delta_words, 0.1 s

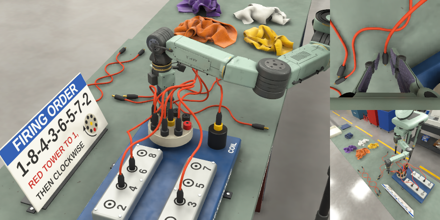R -2 875 1305, 4 100 2, 49 0 -87, 28. Base. Camera 911, 0 57 82, 100 0 0

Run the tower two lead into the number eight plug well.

R down 6 tipaway 0 B500500500
